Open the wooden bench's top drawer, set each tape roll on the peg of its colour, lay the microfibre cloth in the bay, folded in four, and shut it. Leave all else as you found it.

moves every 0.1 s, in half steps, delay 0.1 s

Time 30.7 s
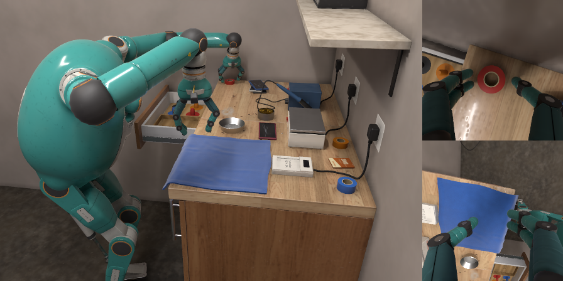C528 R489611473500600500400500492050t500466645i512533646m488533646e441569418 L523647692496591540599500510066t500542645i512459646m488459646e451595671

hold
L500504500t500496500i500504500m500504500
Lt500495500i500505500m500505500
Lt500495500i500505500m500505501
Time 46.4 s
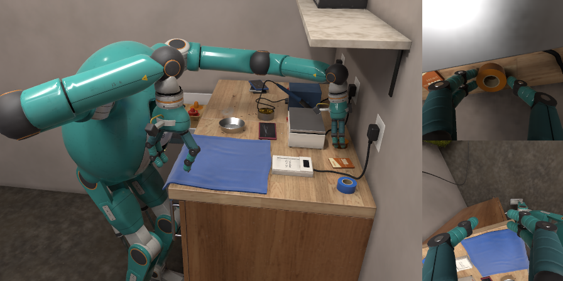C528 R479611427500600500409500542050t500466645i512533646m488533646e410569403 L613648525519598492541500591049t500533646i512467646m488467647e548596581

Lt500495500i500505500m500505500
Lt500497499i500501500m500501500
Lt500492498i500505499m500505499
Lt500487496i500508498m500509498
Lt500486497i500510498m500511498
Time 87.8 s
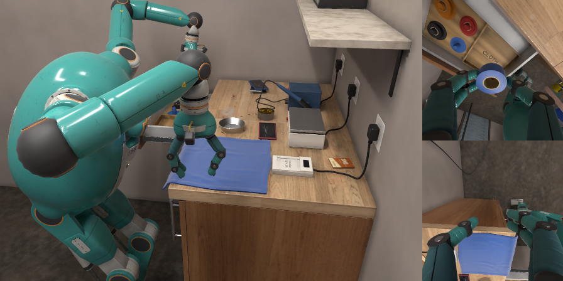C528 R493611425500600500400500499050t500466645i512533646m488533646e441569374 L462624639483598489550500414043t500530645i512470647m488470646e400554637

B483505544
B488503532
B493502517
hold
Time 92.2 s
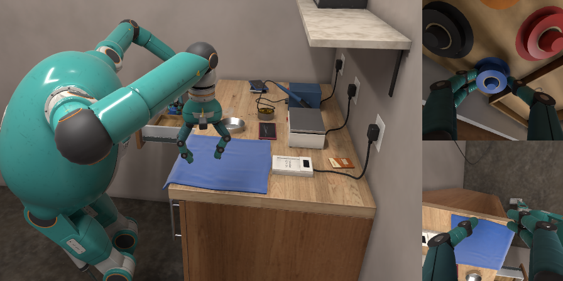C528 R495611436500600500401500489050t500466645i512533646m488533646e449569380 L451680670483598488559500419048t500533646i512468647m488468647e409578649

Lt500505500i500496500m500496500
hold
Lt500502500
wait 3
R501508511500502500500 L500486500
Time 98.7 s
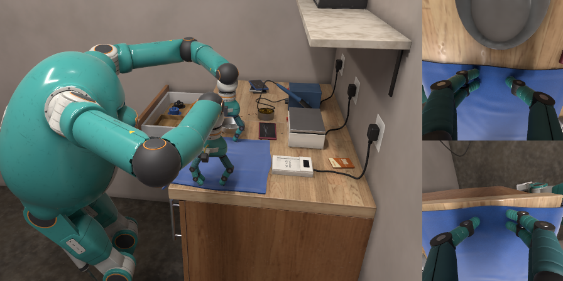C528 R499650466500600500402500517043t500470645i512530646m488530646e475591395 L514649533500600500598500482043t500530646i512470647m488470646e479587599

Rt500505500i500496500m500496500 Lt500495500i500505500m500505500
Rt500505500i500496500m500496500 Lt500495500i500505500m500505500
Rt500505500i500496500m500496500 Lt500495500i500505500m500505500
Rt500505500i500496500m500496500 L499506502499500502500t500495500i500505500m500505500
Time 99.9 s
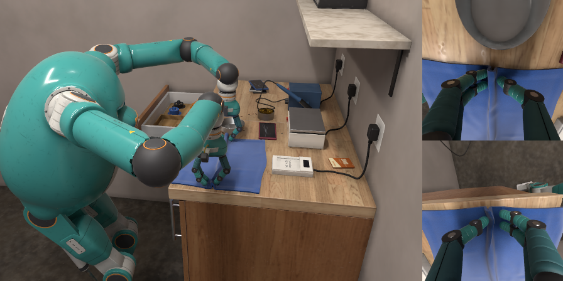C528 R499650466500600500402500518016t500486645i512519647m488519647e475591395 L514649533500600500598500482014t500516646i512485646m488485647e479587599

Rt500505500i500495500m500495500 Lt500495500i500504500m500505500
Rt500505500i500495500m500495500 Lt500495500i500504500m500505500
Rt500505500i500495500m500495500 Lt500495500i500504500m500505500
Rt500505500i500495500m500495500 Lt500494500i500505500m500505500
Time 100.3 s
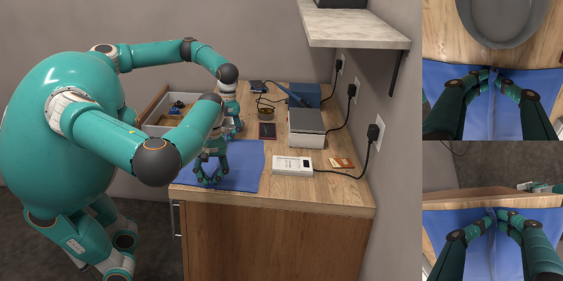C528 R499650466500600500402500518006t500491646i512514647m488514647e475591395 L514649533500600500598500482005t500511646i512488646m488489647e479587599

Rt500506500i500495500m500495500 Lt500499500i500505500m500506500
Rt500504500i500494500m500495500 Li500506500m500506499
Rt500501499i500494500m500494500 Li500507499m500507499
Ri500498499m500493499 Lt500499499i500507499m500505499
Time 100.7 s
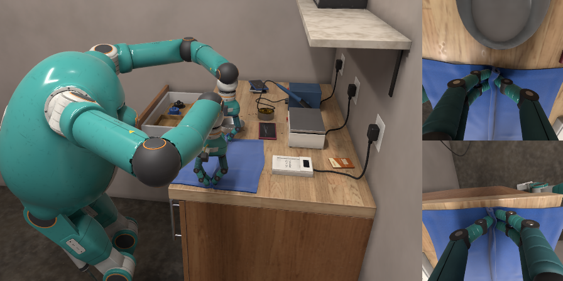C528 R499649466500600500402500517003t500491647i512511648m488511648e475591395 L514649533500600500598500482003t500512647i512491648m488492648e479587599

Rm500492499 Lt500492497i500505498m500506498
Rt500504499i500497499m500497499 L502508501t500483492i500512494m500512494
Rt500512495i500490497m500492496 Lt500475487i500517491m500518490
Rt500520490i500484494m500485493 Lt500474485i500519490m500520489
Rt500526485i500479490m500480490 Lm500519490
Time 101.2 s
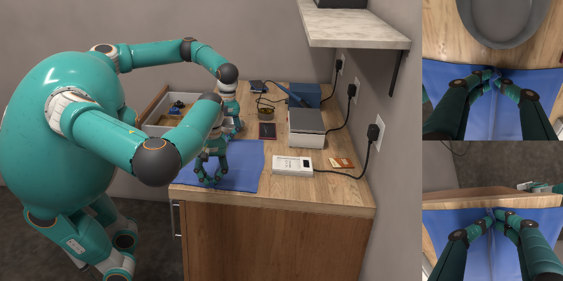C528 R499650466500600500402500517001t500492647i512510647m488509647e475591395 L514649533500600500598500482000t500510646i512493647m488494647e479587599

Lt500475486
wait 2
R507496496 L506494502
R512482495 L513480499
R523456492 L525458499
R534434490 L536436497
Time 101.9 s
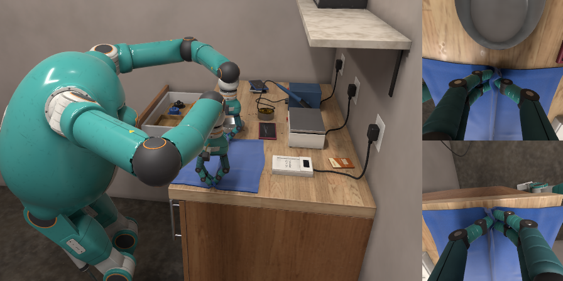C528 R500648466500600500402500518000t500493646i512509647m488509647e475591395 L515647533500600500598500482000t500510646i512493646m488494647e479586598

R544424489 L545424494
R553422487 L556422492
R558422485e512466518 L562424492
R560424485 L564424492
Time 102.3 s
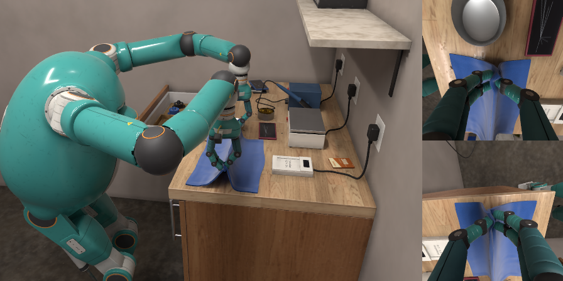C528 R510633463500600500402500518000t500493646i512509647m488509647e477585397 L524632532499600500598501482000t500510646i512493646m488494647e481579592

R560424485500502500500 L564424492501500498500
R554432485e514462525 L557434495
R521466491e503466511 L523466500
R484506500498500499500e492492492 L485506508
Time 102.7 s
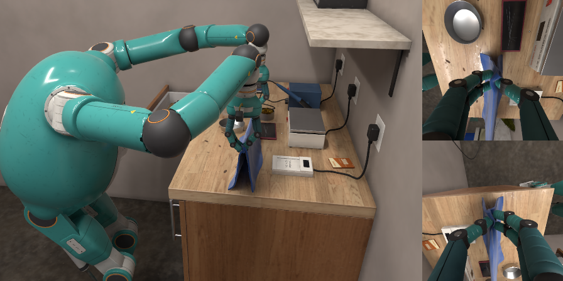C528 R523616461500600501402500518000t500493646i512509647m488509647e480577403 L537616529499600499598501482000t500510646i512493646m488494647e482571578

R457538505e485508479 L459538514
R446556508 L446554517
R442564507 L442562515
R442566507 L440566515
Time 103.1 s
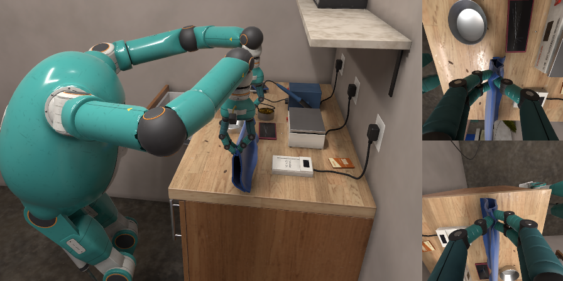C528 R516622462500600500402500518000t500493646i512509647m488509647e478578399 L530621531500600500598500482000t500510646i512493646m488494647e481574586

R440568509 L440566515
R440566509 L440564515
R444558508500500500500 L443558514
R450550507 L449550513
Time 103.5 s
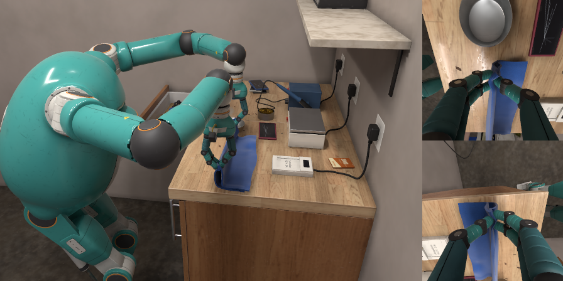C528 R503635464500600500402500518000t500493646i512509647m488509647e475582395 L518634533500600500598499482000t500510646i512493646m488494647e479580597

R450546507 L451544514
R452542508 L451540512
R461532506 L460532510
R470522504t500524486i500482491m500482491 L471522507t500476487i500517491m500518491
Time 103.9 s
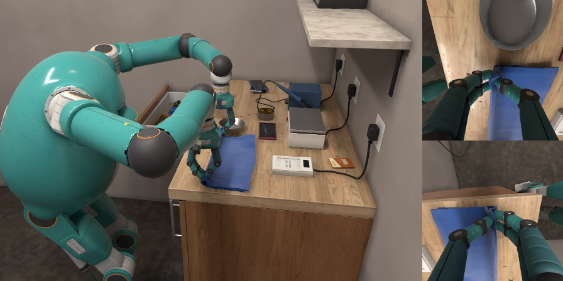C528 R492646467500600500402500518000t500493646i512509647m488509647e474586394 L506645535500600500598500482000t500510646i512493646m488494647e476585604

R483512502t500515491i500489495m500490495 L484512506t500485492i500509495m500510495
Rt500496497i500504498m500505498 Lt500502498i500494499m500494499
R496504499t500483499i500515500m500515500 Lt500514500i500483500m500483500
Rt500481500i500517500m500517500 Lt500517500i500482500m500481500
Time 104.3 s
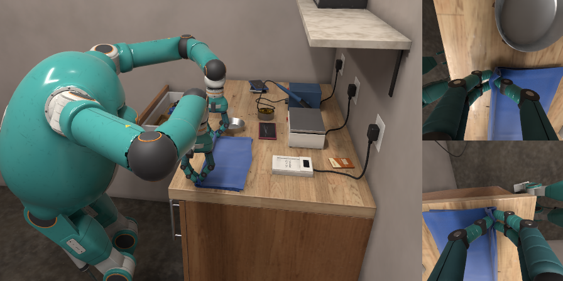C528 R489647467500600500402500518001t500492645i512509646m488509646e474587394 L504646536500600500598500482001t500510645i512492646m488493647e476586605

Rt500482501i500515501m500515501 Lt500516501i500485501m500483500
Rt500493500i500506500m500506500 Lt500507500i500494500m500492500
Rt500499500 Lt500501500m500498500
hold
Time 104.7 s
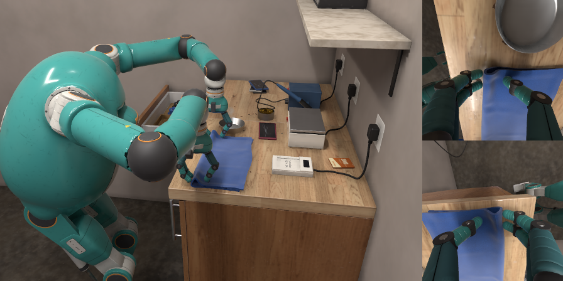C528 R489648467500600500402500518036t500472645i512525646m488526646e473587394 L504647536500600500598500482036t500527645i512475646m488474646e476586605

Lm500501500
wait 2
R491494502 L489494501
R482484504 L481484503
R481464503 L481464503500504500500
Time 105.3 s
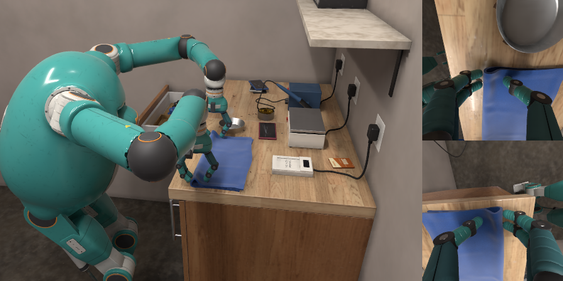C528 R488647467500600500402500518034t500474645i512525646m488526646e473587394 L503646536500600500598500482035t500526645i512475646m488474646e475586606

R487448494 L487452501500510500500e495468503
R504452462 L494462492500520500500
R521466431 L501478480500530500500t500505500i500495500m500496500
R528478420 L506492469499536502500t500511500i500489500m500490500
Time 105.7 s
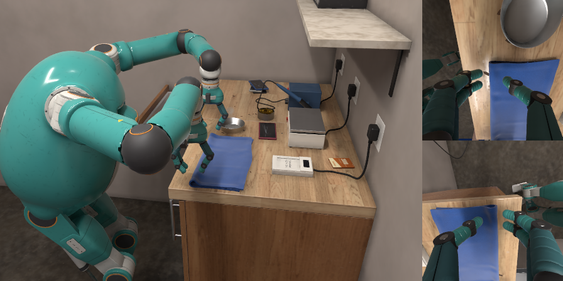C528 R486638464500600500402500518034t500474645i512525646m488526646e470581391 L500638536501600500597499474035t500526645i512475646m488475646e475580606

R526482428 L512494464500538500500m500490500
R518486449 L512498462500538500500
R510490470 L513498460500536500500
R506496487 L512500462500536500500
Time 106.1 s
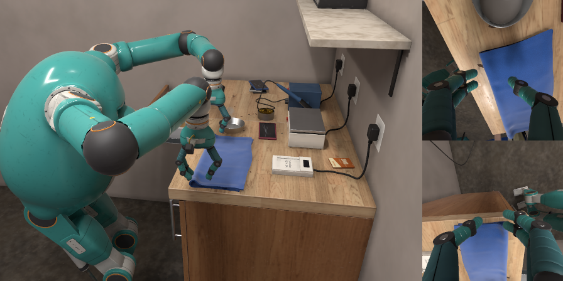C528 R491634450500600500402500518034t500474645i512525646m488526646e457576383 L502637528500600500586500449054t500536645i512465646m488466646e478581599

L514498464501536498500
L513498468501536498500
L512496470498536499500
L509494473498536499500
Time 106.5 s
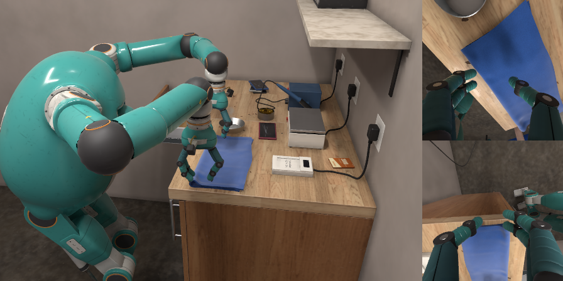C528 R492634448500600500402500518034t500474645i512525646m488526646e456575382 L505636520500600500566501425056t500537645i512464646m488464646e481581589

L509494475500536500500
L509494475500536500500
L509494475498536499500
L509494475499536498500
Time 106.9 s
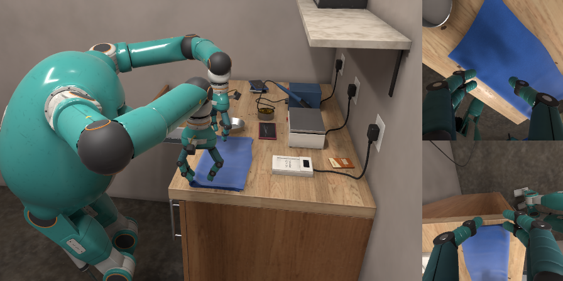C528 R492634448500600500402500518034t500474645i512525646m488526646e456575382 L507635515499600500547501412056t500537645i512464646m488464646e482581585

L507494473499536498500
L507494473500536500500
L508494471500538500500
L510496470500538500500
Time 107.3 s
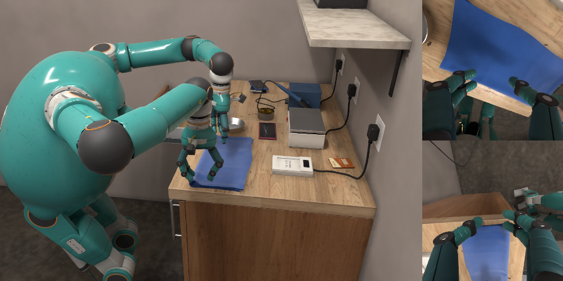C528 R492634448500600500402500518034t500474645i512525646m488526646e456575382 L508634509500600500521500402056t500537645i512464646m488464646e483581579

L510498470500536500500
L508498469498532499500
L508496471498530499500
L506498477501522498500
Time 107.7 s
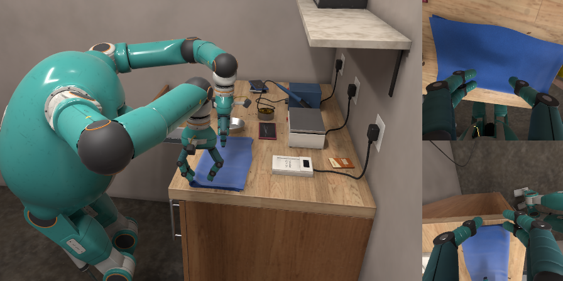C528 R492634448500600500402500518034t500474645i512525646m488526646e456575382 L510633503499600500494500400056t500537645i512464646m488464646e484581572

L504500485501514498500
hold
hold
hold
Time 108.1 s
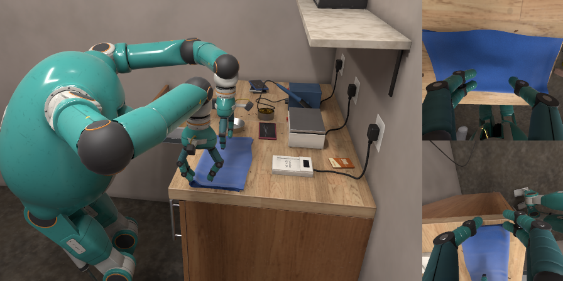C528 R492634448500600500402500518034t500474645i512525646m488526646e456575382 L512633499500600500482500402056t500537645i512464646m488464646e484581568

L500510500
L502524499
L502542499
L502554499
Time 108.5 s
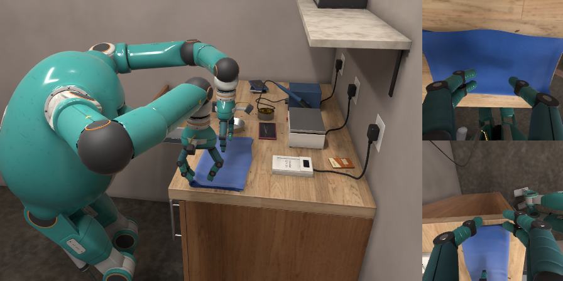C528 R492634448500600500402500518034t500474645i512525646m488526646e456575382 L512636499500600500482500402056t500537645i512464646m488464646e484582568

L500554500
L500544500
L500532500
L500524500
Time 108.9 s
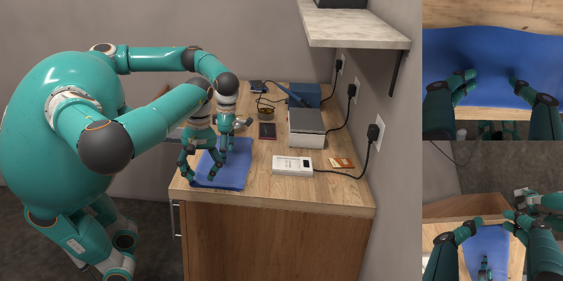C528 R492634448500600500402500518034t500474645i512525646m488526646e456575382 L512647499500600500482500402056t500537645i512464646m488464646e484588568

hold
L500504500
Li500500501
hold
L500504500t500496500i500504500m500504500
Lt500495500i500505500m500505500
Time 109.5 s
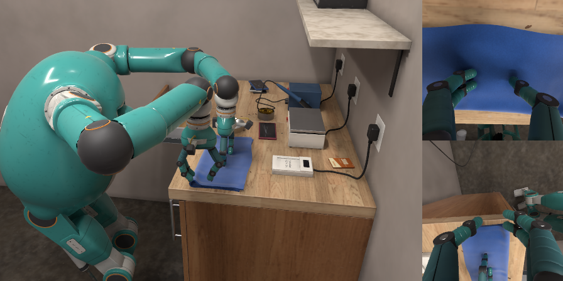C528 R492634448500600500402500518034t500474645i512525646m488526646e456575382 L512648499500600500482500402056t500537645i512464647m488464646e484589568

hold
Lt500495500i500505500m500505500
Lt500495500i500505500m500505500
Lt500495500i500505500
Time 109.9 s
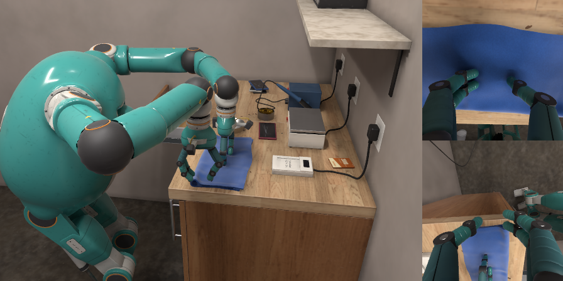C528 R492634448500600500402500518034t500474645i512525646m488526646e456575382 L512648499500600500482501402046t500532646i512469646m488469646e484589568

Lt500495500i500505500m500505500
Lt500495500i500505500m500505500
Lt500495500i500505500
Lt500495500i500505500m500505500
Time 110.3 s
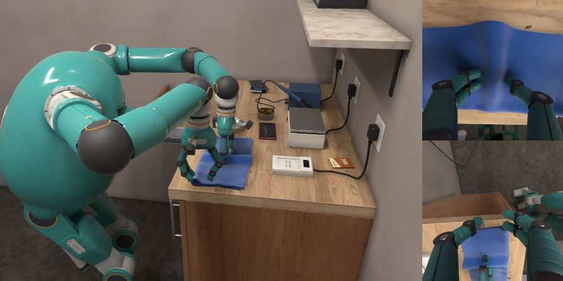C528 R492634448500600500402500518034t500474645i512525646m488526646e456575382 L512648499500600500482501402038t500528646i512472646m488473646e484589568

Lt500495500i500505500
Lt500495500i500505500m500504500
Lt500495500i500505500m500504500
Lt500494500i500505500m500504500
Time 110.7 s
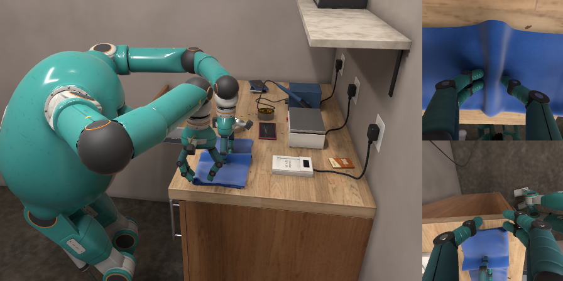C528 R492634448500600500402500518034t500474645i512525646m488526646e456575382 L512648499500600500482500402029t500523646i512477646m488476646e484589568

Lt500494500m500504500
Lt500494499i500505500m500504500
Lt500494499m500504500
Lt500495500i500505500m500504500
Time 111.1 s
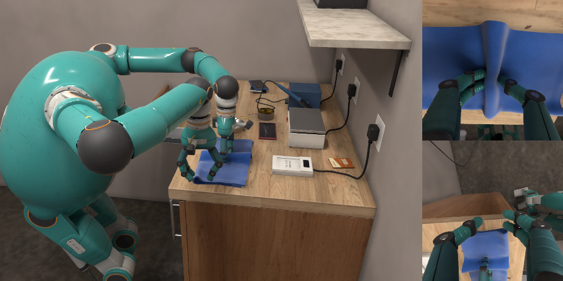C528 R492634448500600500402500518034t500474645i512525646m488526646e456575382 L512648499500600500482500402019t500517645i512481646m488480646e484589568

Lt500495500i500505500m500504500
Lt500495500m500504500
Lt500495500i500505500m500504500
Lt500494500i500505500m500504500
Lt500496499i500505500m500505500
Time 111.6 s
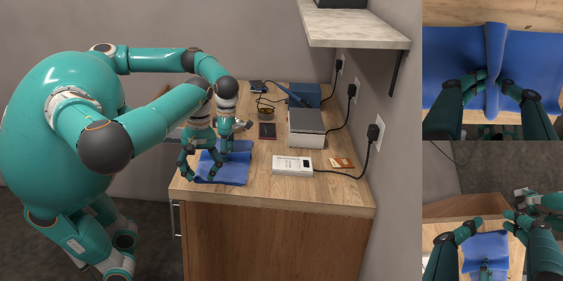C528 R492634448500600500402500518034t500474645i512525646m488526646e456575382 L512648499500600500482500402011t500512646i512485647m488484646e484589568

Lt500499499i500506500m500505500
Li500507499m500506500
Li500507499m500506500
Li500502499m500506499
R501500498 Lm500507499
Lt500494498i500505498m500505498
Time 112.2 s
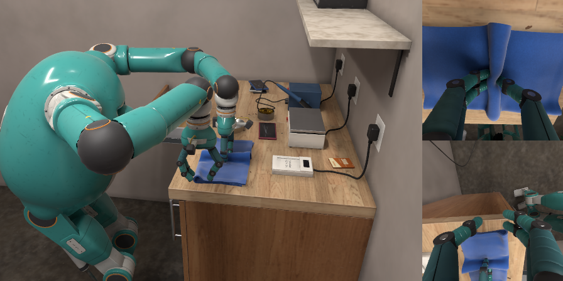C528 R492634448500600500402500518034t500474645i512525646m488526646e456575382 L512648499500600500483500402009t500514646i512489647m488488648e484589568

Lt500485493i500512495m500511495
Lt500477488i500518492m500517491
Lt500475487i500520491m500519491
hold
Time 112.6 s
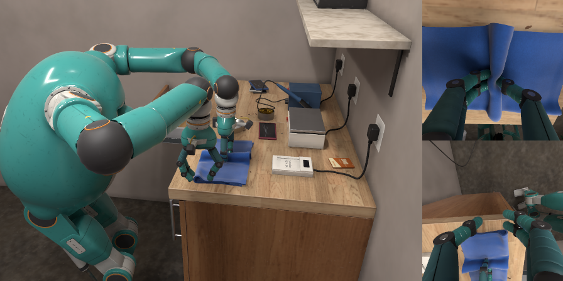C528 R492634448500600500402500518034t500474645i512525646m488526646e456575382 L512648499500600500482500402004t500512645i512491646m488491646e484589568

Li500518492
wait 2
L500496500
L500484500
L500462500
L500440500
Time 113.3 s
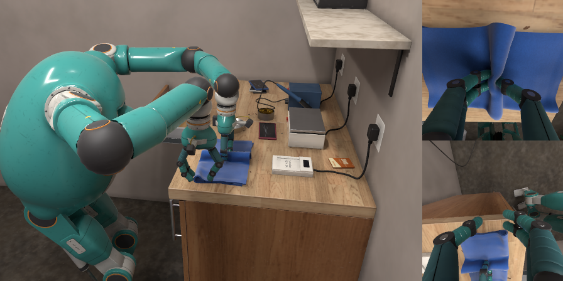C528 R492634448500600500402500518034t500474645i512525646m488526646e456575382 L512646499500600500482500402004t500512645i512491646m488491646e484589568

L500424500
L500416500
L502412501
L499412502
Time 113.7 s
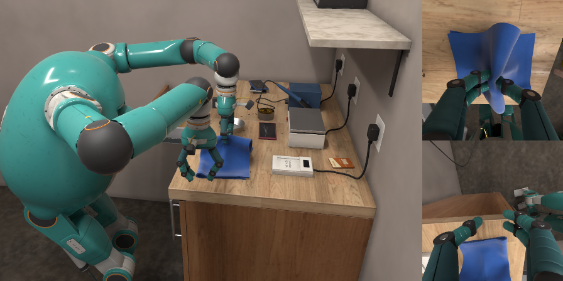C528 R492633448500600500402500518034t500474645i512525646m488526646e456575382 L512629499500600500483500402004t500512645i512491646m488491646e484580568

L489422518498500501500
L478434537
L464458563
L452478580498502499500
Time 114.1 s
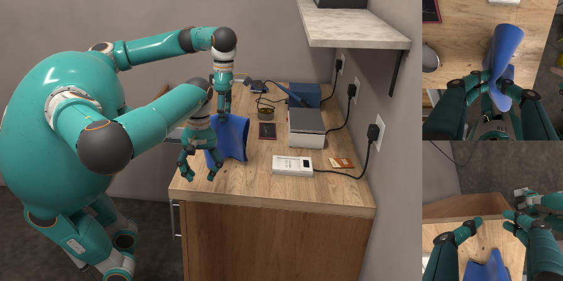C528 R492634448500600500402500518034t500474645i512525646m488526646e456575382 L509613504500600499483499402004t500512645i512491646m488491646e483572572

L448492587
L449496590498500501500
L449498590498500501500e467498599
L449498590498500501500
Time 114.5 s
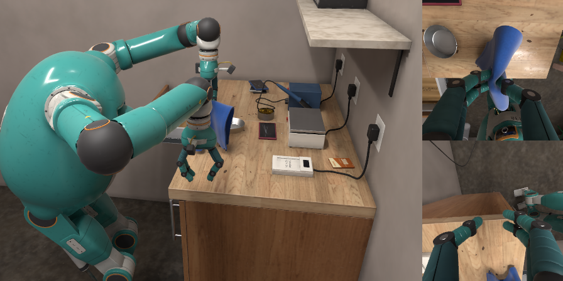C528 R492634448500600500402500518034t500474645i512525646m488526646e456575382 L498611523501600497482497402004t500512645i512491646m488491646e479571592

L451498590
L452500593498500501500
L453500591
L453500591498500501500
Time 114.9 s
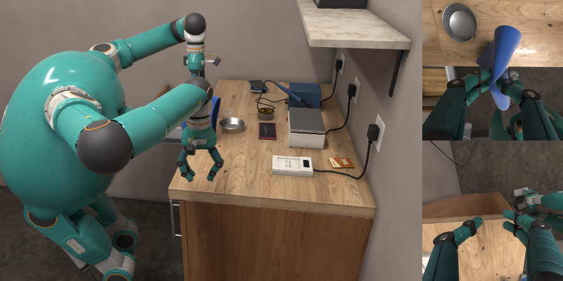C528 R492634448500600500402500518034t500474645i512525646m488526646e456575382 L487611543501600494482495402004t500512645i512491646m488491646e469572613

L455502591
L456504594498502501500
L456504594e397492574
L457506592498500501500e385488566
